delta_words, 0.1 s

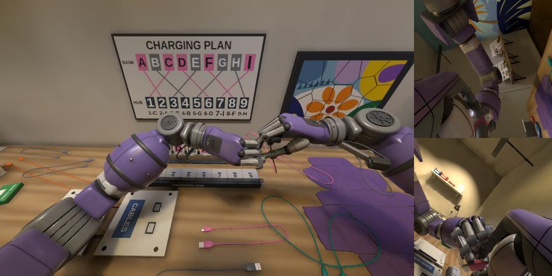R 129 218 282, -71 70 10, -70 -71 3, 11, tips 15 28 125, 15 65 126, 7 43 74, -10 40 66. L 127 228 282, 92 28 26, -33 26 91, 4, tips 17 -33 106, 18 -60 107, 6 -45 65, -10 -42 58. Base. Head 0 33. Camera 442, 0 54 84, 100 0 0

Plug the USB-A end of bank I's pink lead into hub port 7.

R left 2 away 1 tipaway 2 ccw 2 tipright 5 close 1t500501500i500500500m500500500r500500500 L right 0 close 4t500497498i501503498m500500500r500500500 B500500500
